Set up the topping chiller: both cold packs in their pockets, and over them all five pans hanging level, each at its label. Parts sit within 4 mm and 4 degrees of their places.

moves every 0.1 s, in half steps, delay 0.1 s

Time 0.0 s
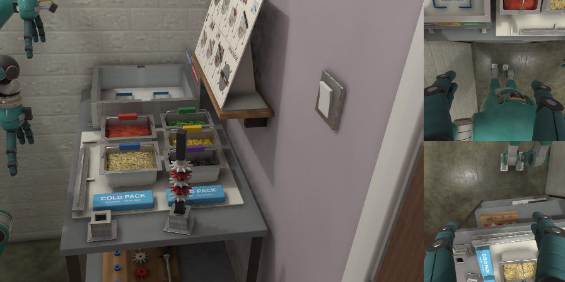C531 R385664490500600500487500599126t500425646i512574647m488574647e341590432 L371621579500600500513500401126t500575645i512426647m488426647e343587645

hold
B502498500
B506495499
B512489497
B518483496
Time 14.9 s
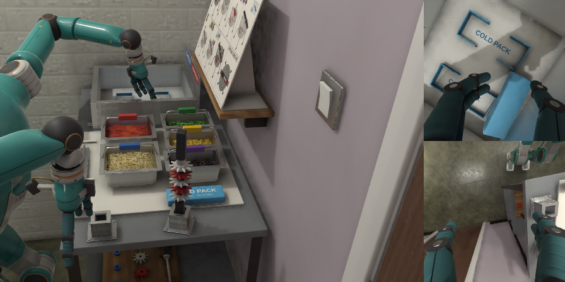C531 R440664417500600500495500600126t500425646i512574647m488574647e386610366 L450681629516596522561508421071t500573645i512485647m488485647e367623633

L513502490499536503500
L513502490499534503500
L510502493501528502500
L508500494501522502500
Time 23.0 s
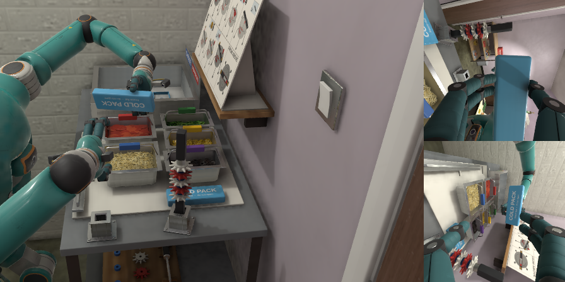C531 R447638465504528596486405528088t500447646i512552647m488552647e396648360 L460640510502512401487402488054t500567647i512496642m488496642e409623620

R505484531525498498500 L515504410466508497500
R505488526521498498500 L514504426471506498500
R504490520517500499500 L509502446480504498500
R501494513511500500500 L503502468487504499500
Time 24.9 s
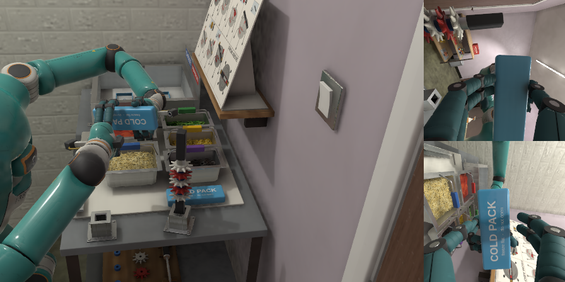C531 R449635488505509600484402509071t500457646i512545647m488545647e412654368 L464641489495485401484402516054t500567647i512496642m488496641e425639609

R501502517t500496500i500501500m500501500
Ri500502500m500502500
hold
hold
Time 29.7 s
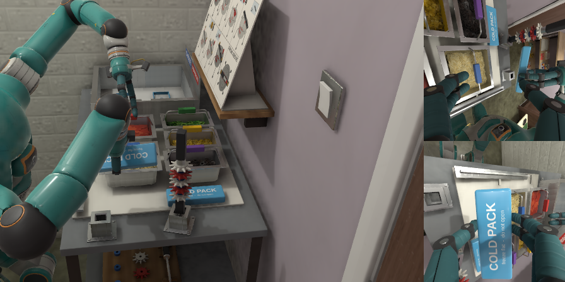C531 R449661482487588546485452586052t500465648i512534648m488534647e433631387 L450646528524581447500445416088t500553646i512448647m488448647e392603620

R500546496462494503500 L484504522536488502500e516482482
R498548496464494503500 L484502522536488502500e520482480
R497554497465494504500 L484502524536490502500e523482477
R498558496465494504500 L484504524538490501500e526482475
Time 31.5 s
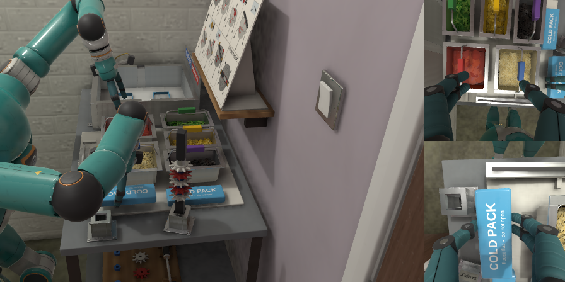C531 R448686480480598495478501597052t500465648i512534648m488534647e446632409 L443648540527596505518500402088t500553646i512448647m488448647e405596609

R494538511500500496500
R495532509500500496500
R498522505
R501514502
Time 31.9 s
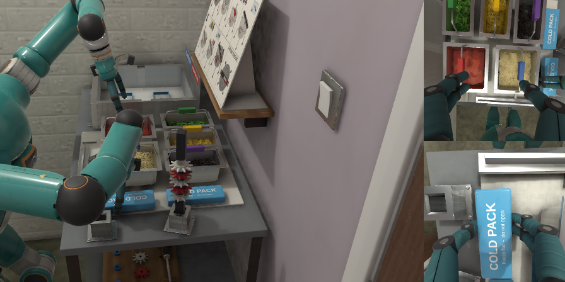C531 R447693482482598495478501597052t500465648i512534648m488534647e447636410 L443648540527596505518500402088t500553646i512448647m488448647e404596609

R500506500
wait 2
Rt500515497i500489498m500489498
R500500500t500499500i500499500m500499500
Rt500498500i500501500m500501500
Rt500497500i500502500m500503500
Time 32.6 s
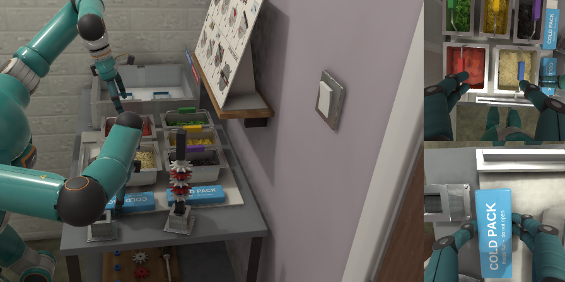C531 R447694482482598495478501597055t500464648i512536648m488536648e447636411 L443648540527596505518500402088t500553646i512448647m488448647e404596609

Rt500497500i500504500m500504500
R499498498502500499500t500491498i500507499m500507499
Rt500487497i500513499m500513499
R500500500t500491497i500509499m500509499
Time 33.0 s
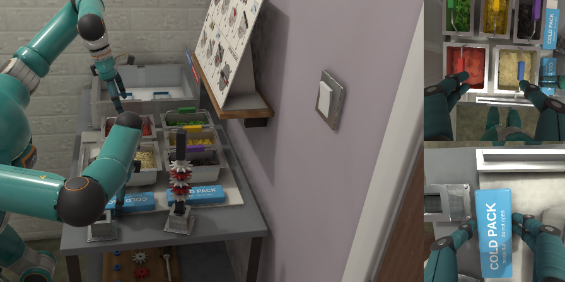C531 R447694482483598496478501597062t500460648i512539648m488539647e447636410 L443648540527596505518500402088t500553646i512448647m488448647e404596609

R500498500t500496499i500504500m500503500 Lt500496500i500503500m500503500
R501482497t500501500m500499500 Li500504500m500504500
R500462496499500498500i500499500 L501500497t500496500m500504500
R500438491501502497500 L501502482t500499500i500501500m500501500e520502485
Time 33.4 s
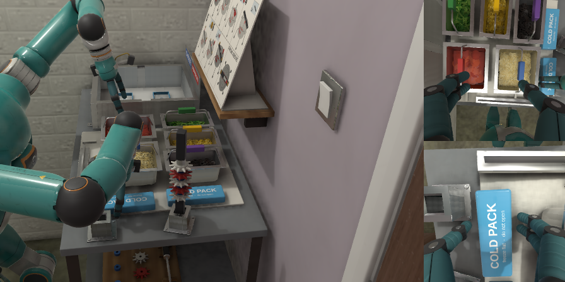C531 R447691482483598496478500597078t500452646i512547647m488547647e446634410 L443648540527596505518500402082t500550646i512451647m488451647e405596609

R501422487501504497500 L504506463500498500500t500490500i500508500m500508500e537502471
R499416472500504496500 L507510436t500501500i500502500m500502500
R495422454499506494500e464430457 L511512415500498500500t500491500i500509500m500509500
R491440430501506493500 L511514401t500504500i500498500m500498500
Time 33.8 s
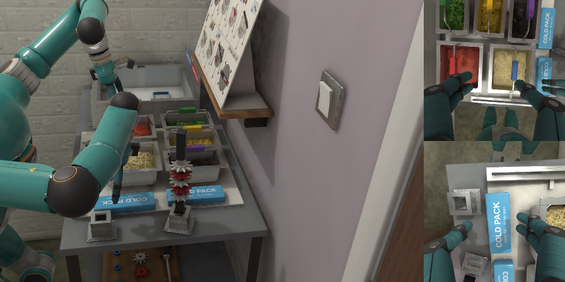C531 R447677479485599496480500598077t500453646i512546647m488546647e444627407 L444649532527596505519500402072t500544646i512455647m488455647e411596603

R488458412501506493500 L510514398500498500500
R485478402500506496500 L511516399500498500500
R486488399500508496500 L511518401499498498500e536488402
R486492399501508493500 L512526403499498498500
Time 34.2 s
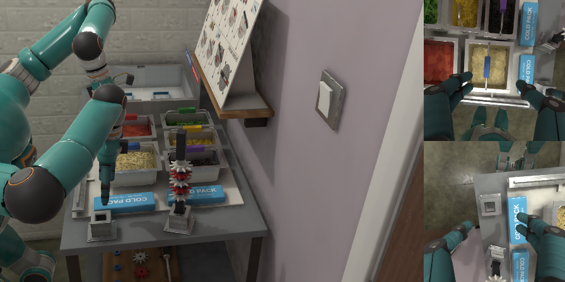C531 R446667461490600498484501599077t500453646i512546647m488546647e432619390 L446652511526596506520500402076t500547646i512454647m488454647e423592583

R486492397501506493500 L511534406
R486492397499506494500 L510548413500498500500
R486492399499506494500 L510556424
R487492405499506494500 L508552444
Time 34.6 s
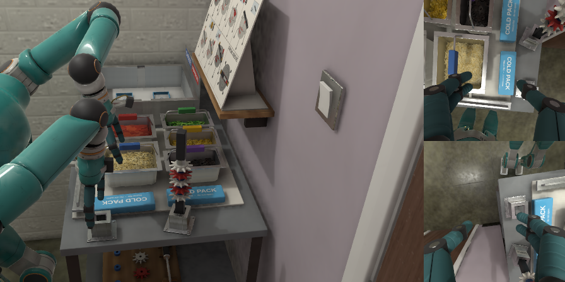C531 R443666438495600499490500599077t500453646i512546647m488546647e413619372 L448660491527596507522501402078t500548646i512453647m488453647e431593562

R486494412500506496500 L507542462
R489494435500504496500 L504526479
R494496457 L502516490e502504488
R499498478499502498500 L503506497e498498496
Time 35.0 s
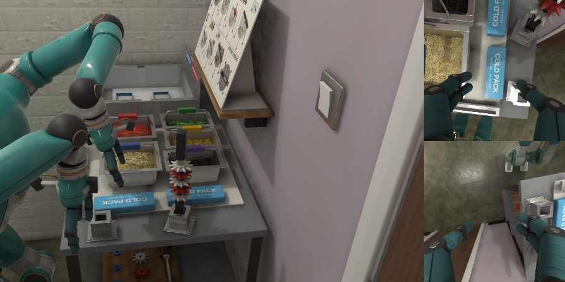C531 R440664419500600500494500600077t500453646i512546647m488546647e391618363 L450669481527596507522500402078t500548646i512453647m488453647e434598551

Le497496499
R500500500 L500500500
hold
hold
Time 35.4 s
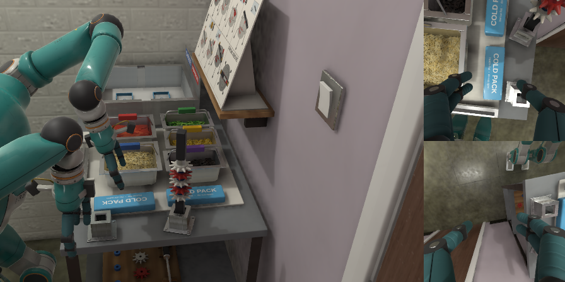C531 R440664417500600500495500600077t500453646i512546647m488546647e390618363 L450670481527596506522500402078t500548646i512453647m488453647e434598551

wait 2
L503514501
L505532502
L507556501500502500500
L510568502
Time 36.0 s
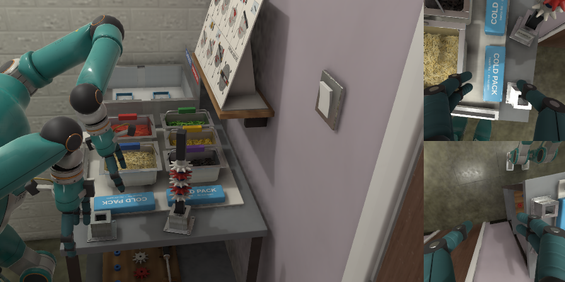C531 R440664417500600500495500600077t500453646i512546647m488546647e390618363 L451675481527596506522500402078t500548646i512453647m488453647e435601551

L508572503
L505562502
L502552499
L502538499
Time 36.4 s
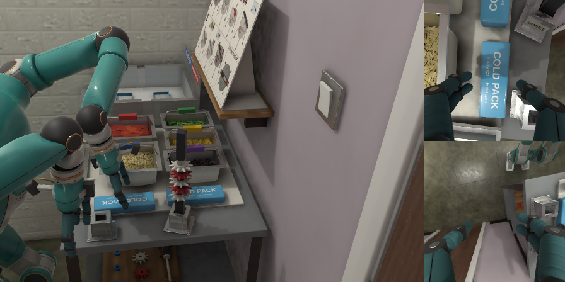C531 R440664417500600500495500600077t500453646i512546647m488546647e391618363 L452688482527596506521500402078t500548646i512453647m488453647e438607550

L500524500
L500514500
hold
L500502500
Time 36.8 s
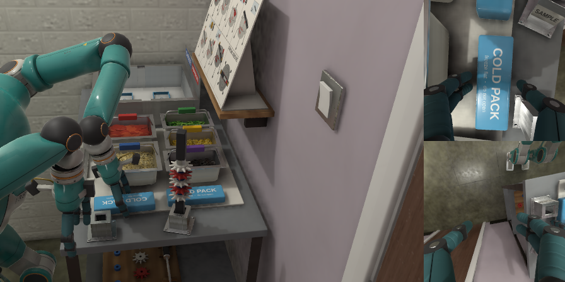C531 R440664417500600500495500600077t500453646i512546647m488546647e391618363 L452694481527596506521500402078t500548646i512453647m488453647e440610549

hold
hold
Lt500479500i500519500m500519500
Lt500477501i500515502m500515502
Lt500474499i500522498m500522498
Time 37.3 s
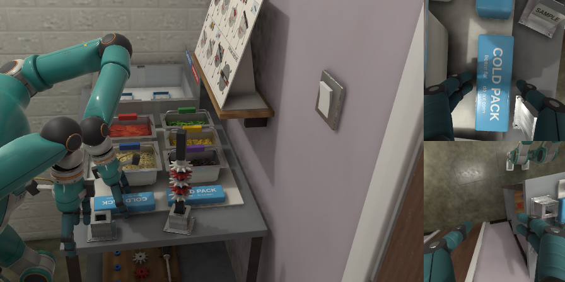C531 R440664417500600500495500600077t500453646i512546647m488546647e391618363 L452694481527596506521500402071t500545646i512456647m488456647e440610549

Lt500475496i500523495m500523495
Lt500471493i500523495m500523495
hold
Lm500521496
hold
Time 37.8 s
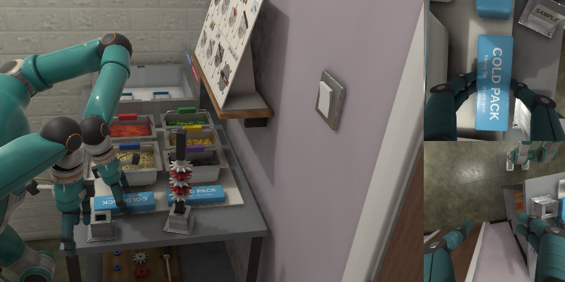C531 R440664417500600500495500600077t500453646i512546647m488546647e391618363 L452694481527596506521500402052t500533648i512464648m488464648e440610549

hold
L500480500
L500456500
L500424504e480454515
L499404513500496500500
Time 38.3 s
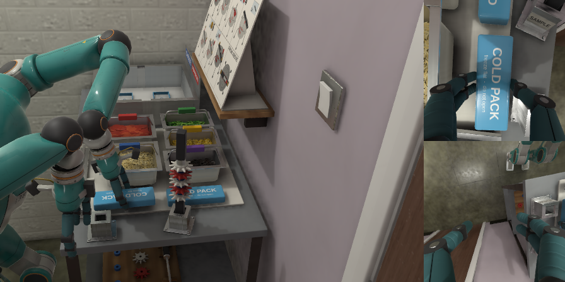C531 R440664417500600500495500600077t500453646i512546647m488546647e391618363 L452685482527596506521500402052t500533648i512464648m488464648e438605550

L496404537500488500500
L495420563500480500500
L494438586500472500500
L493456599500468500500
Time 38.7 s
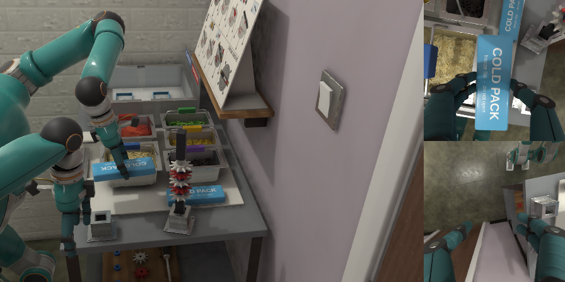C531 R440664417500600500495500600077t500453646i512546647m488546647e390618363 L451668494526596509534500406052t500533648i512464648m488464648e432596563

L491466604500466500500e468478586
L492470606501464502500e461480587
L492474606501464502500
L492478606503464501500
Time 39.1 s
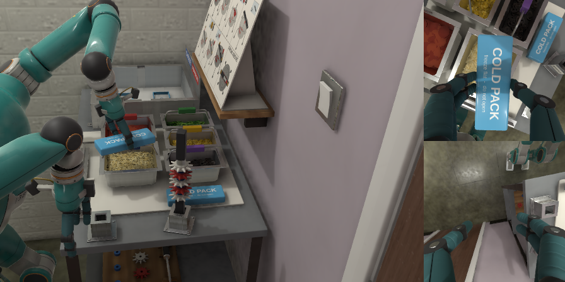C531 R440664417500600500495500600077t500453646i512546647m488546647e390618363 L450662514523596514555499416052t500533648i512464648m488464648e426593577

L493480608502464499500
L493484608500464500500
L493488608500466500500e447512578
L493490610501464502500e441514576
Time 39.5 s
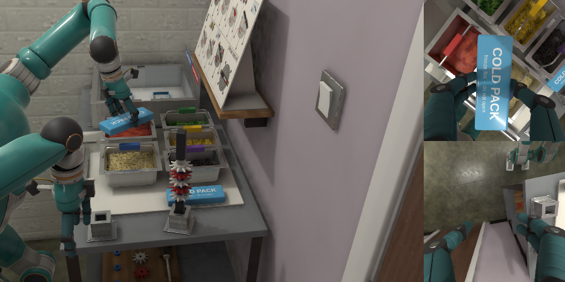C531 R440664417500600500495500600077t500453646i512546647m488546647e390618363 L448658541518596520577499436052t500533648i512464648m488464648e413595601

L493494608501464502500
L493496608502464499500
L493498608502464499500
L493498608500464500500
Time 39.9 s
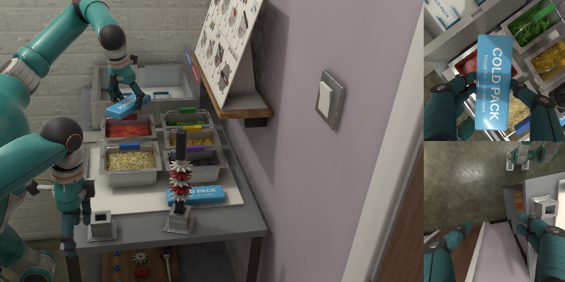C531 R440664417500600500495500600077t500453646i512546647m488546647e390618363 L446657565512596524591499459052t500533648i512464648m488464648e400601616

L493498608501464502500
L493500610501464502500
L494500607502464499500
L493498608502464499500
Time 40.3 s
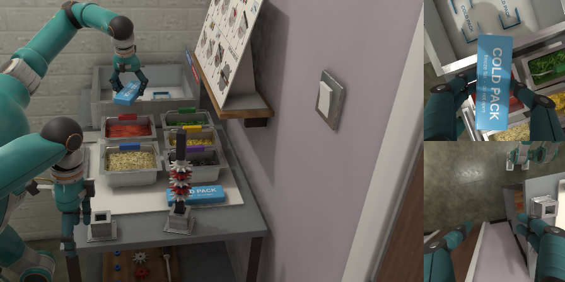C531 R440664417500600500495500600077t500453646i512546647m488546647e390618363 L444657589504596526599500485052t500533648i512464648m488464648e388610626

L493500608500466500500
L493504610500466500500
L494516607502470499500
L494530601503476501500
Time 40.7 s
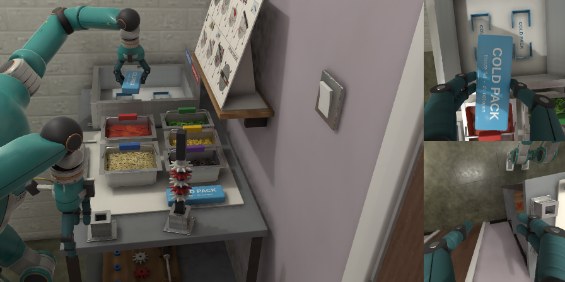C531 R440664418500600500495500600077t500453646i512546647m488546647e390618363 L442657610498596526600500508052t500533648i512464648m488464648e380615630

L494550592500484500500
L495566583500492500500
L495576574
L495578570502500499500e477520508
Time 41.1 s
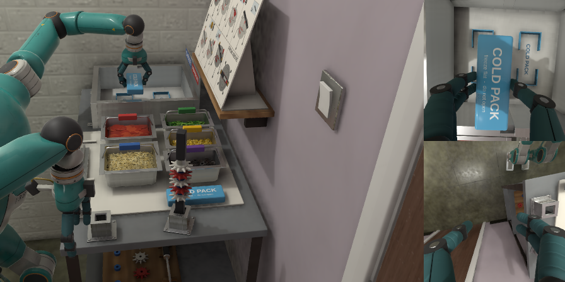C531 R440664418500600500495500600077t500453646i512546647m488546647e390618363 L441672631495596526598500518052t500533648i512464648m488464648e370621633

L496564556e483518505
L499546542
L498528525
L499514513
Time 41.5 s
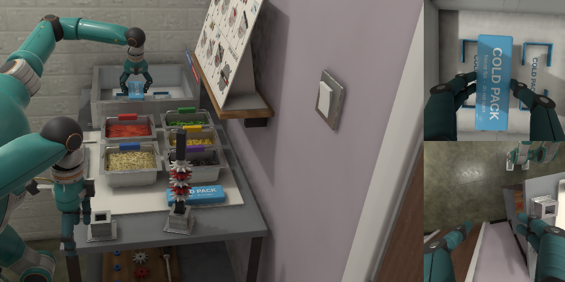C531 R440664418500600500495500600077t500453646i512546647m488546647e390618363 L440682641495596527598500518052t500533648i512464648m488464648e368623633

L500504504
hold
hold
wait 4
L488500498502500504500
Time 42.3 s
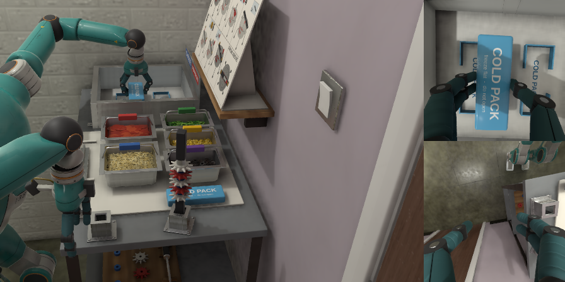C531 R440664417500600500495500600077t500453646i512546647m488546647e391618363 L440683642496596527598500518052t500533648i512464648m488464648e367624633

L476502495502498510500
L462504493504498518500
L455504491504498520500
L462508493505500515500
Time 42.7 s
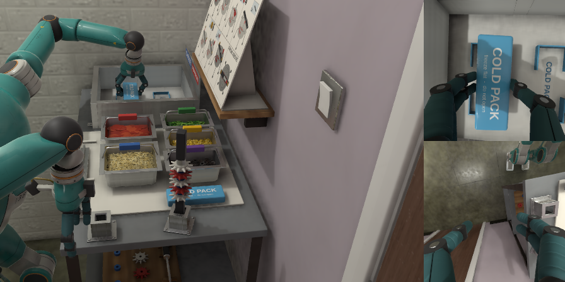C531 R440664417500600500495500600077t500453646i512546647m488546647e391618363 L432684641485594529598510519052t500533648i512464648m488464648e366624633

L473516494503500512500
L488518497
L497516499
L501510493
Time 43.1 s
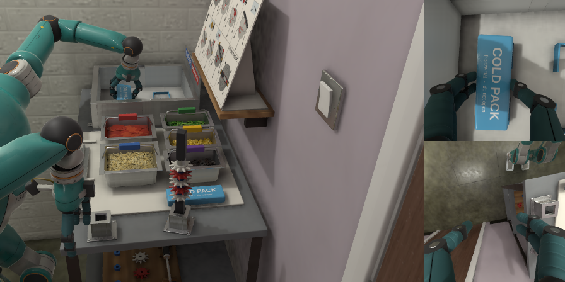C531 R440664417500600500495500600077t500453646i512546647m488546647e390618363 L429688640480593530597514519052t500533648i512464648m488464648e366624633

L503506488
L501506493493500499500
L501506502488500497500
L505504502489500496500
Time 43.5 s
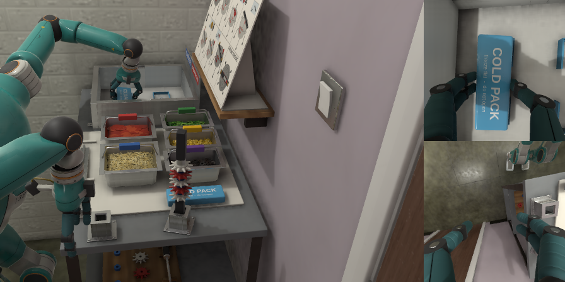C531 R440664418500600500495500600077t500453646i512546647m488546647e391618363 L429690639481594527597515519052t500533648i512464648m488464648e367624633

L510502502
L505504502502500488500
L498506501504500479500e456522504
L492510501503500477500
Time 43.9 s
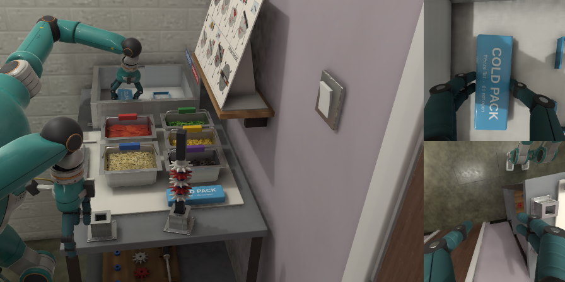C531 R440664417500600500495500600077t500453646i512546647m488546647e390618363 L430691639487596526598509518052t500532648i512463648m488463648e365624633

L492514501502498484500
L494510501
L497504499501500497500
hold
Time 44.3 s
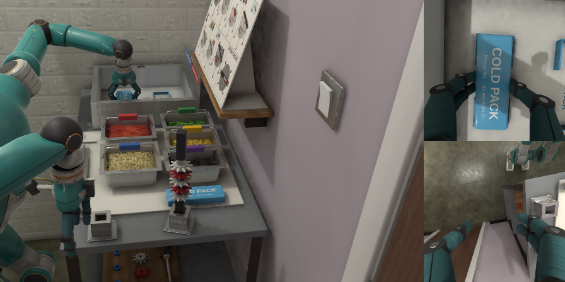C531 R440664417500600500495500600077t500453646i512546647m488546647e390618363 L429693639496596527598499519052t500532648i512463648m488463648e357628634

hold
Lt500479495i500517497m500517497
L500500500t500493499i500506500m500506500
Lt500501500i500499500m500499500
Lt500502500i500498500m500498500
Lt500503500i500497500m500497500
Lt500504500i500496500m500496500
Lt500515497i500490499m500488499
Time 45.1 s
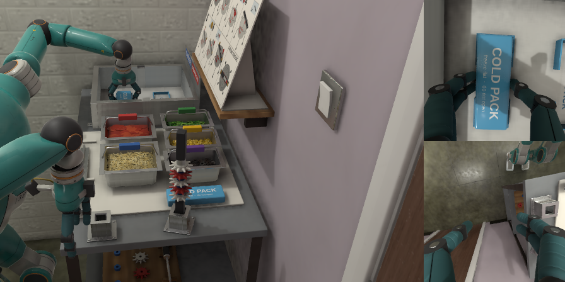C531 R440664417500600500495500600077t500453646i512546647m488546647e391618363 L429693639496596527598499519058t500536648i512461648m488461648e357628634

Li500488499m500482498
Lt500510498i500493499m500486498
L500492500t500507499i500493499m500490499
L502472499t500513500i500487499m500488500
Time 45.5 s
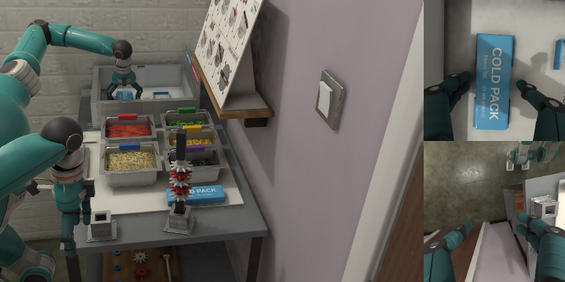C531 R440664417500600500495500600077t500453646i512546647m488546647e391618363 L429693639496596527598499519084t500549646i512450648m488445647e356628634

L508452488498504501500i500490499m500493500
L522440460498510501500t500508500m500498500
L537436436497514499500m500503500
L547440423497518499500
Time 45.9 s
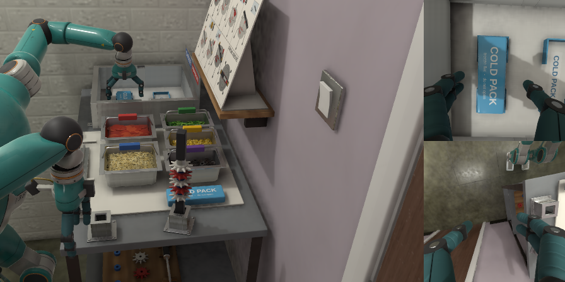C531 R440664418500600500495500600077t500453646i512546647m488546647e391618363 L431684636497596526599499515105t500561646i512440647m488438647e358627634

L549444417496520500500
L550448415494520501500
L551454412494520501500
L550460410492520501500
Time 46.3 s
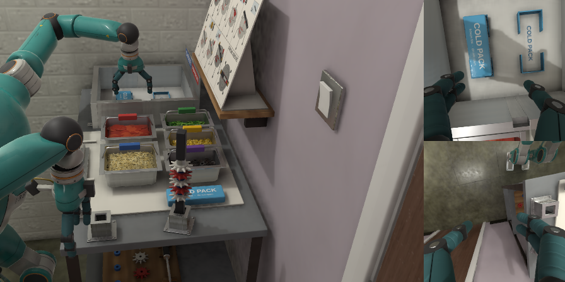C531 R440664417500600500495500600077t500453646i512546647m488546647e391618363 L443670616501597523600499500104t500561646i512440646m488440647e375619631

L553468407490520502500e571460473
L555476406489520500500e573458466
L557484405487520501500e571462463
L555492406486522504500e571468458
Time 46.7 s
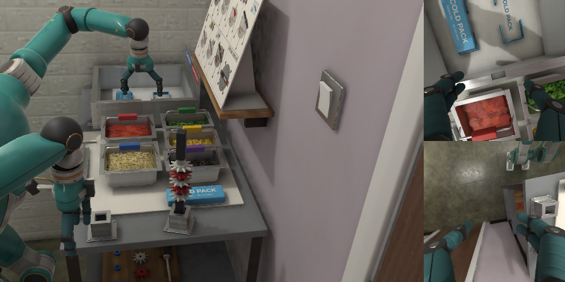C531 R440664417500600500495500600077t500453646i512546647m488546647e391618363 L455664595503599516599499485104t500561646i512440646m488440647e391610625

L556498404486522504500
L553500401486522502500
L546500399490526502500
L535500395496530500500
